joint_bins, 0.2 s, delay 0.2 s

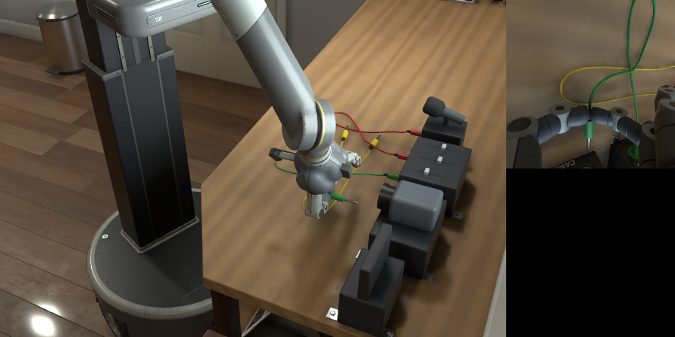R joints 17 66 18 83 -7 53 -141, 622 60 37, -17 39 -91, -36 83 42, 0, tips 0 -14 157, 30 102 174, 0 9 159, -30 95 176. Torso joints 879. Base. Camera 1282 -641 856, -63 48 -61, 63 77 -4

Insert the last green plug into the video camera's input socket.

127 131 130 123 131 125 132 0 128 128 128 128 128 128 128 128 128 128 128 128 128 128 128 128
